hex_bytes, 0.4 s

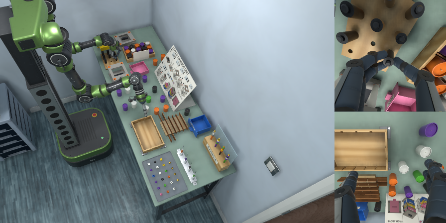R -80 1490 970, 0 100 0, -48 0 88, 126, tips 0 -75 146, 12 74 147, -12 74 147. L -322 1604 1543, 0 100 1, 72 0 69, 9, tips 0 13 144, 12 -14 147, -12 -13 146. Base. Camera 1669, 6 84 53, 100 -7 0

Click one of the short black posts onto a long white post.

80080080080080080000080080080080080080080080080062D69B493800800800FFF8007F27FF8008117F9800800800800800800
